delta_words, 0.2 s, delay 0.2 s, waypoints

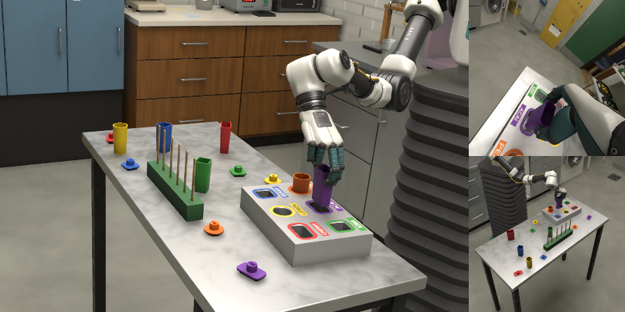R 232 508 1238, 1 100 -1, 36 -1 -93, 47, tips 17 15 124, 23 77 125, 7 77 125, -10 43 56, -22 42 51. Base. Camera 641, 3 36 93, 100 -7 0

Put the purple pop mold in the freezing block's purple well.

R left 1 down 35 close 15t500518497i499490498m500492498r500500500l501499501 B500500500
